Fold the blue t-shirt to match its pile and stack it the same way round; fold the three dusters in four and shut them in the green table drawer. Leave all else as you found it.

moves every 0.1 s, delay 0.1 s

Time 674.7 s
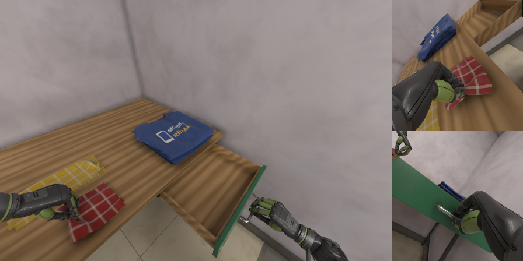C536 R557648318435553555459415534003t515539624i521557626m504558625r487558622l472552609e600622216 L409618303507599508436510424000t515462625i521449626m503452625r488453621l472451609e371550214 E500536

L495508491503500498500
L496508493502500498500
L497507495502500498500
L498505497
L500502498501500499500
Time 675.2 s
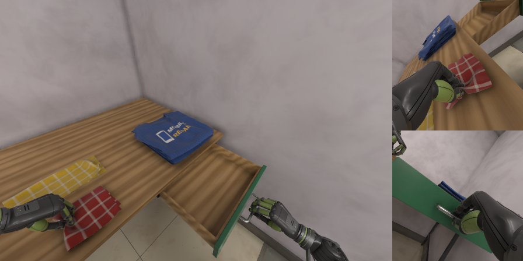C536 R557648318435553555459415534003t515539624i521557626m504558625r487558622l472552609e600622216 L406623300511599512437516424000t515462625i521449626m503452625r488453621l472451609e372550209 E500536

L501501499
L501500499
hold
hold
Lt506458476i497526486
L501500499t504470485i498516492m501504496r499494501l499495501
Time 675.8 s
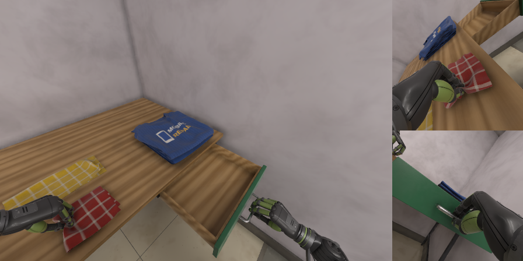C536 R557648318435553555459415534003t515539624i521557626m504558625r487558622l472552609e600622216 L406623300511599513437517424000t515462625i521449626m503452625r488453621l472451609e372551208 E500536

L500499498t501495496i500495500m500489499r500489501l499486501
L499498498t500514500i500483500m500480501r499477502l499479501
L499498497t500518500i499482499m501483500r501485500l501485500
L499498497t500518501i499485499m501487500r501492499l501493499
L499497497t500507501i500494500m500495500r500496499l501495499
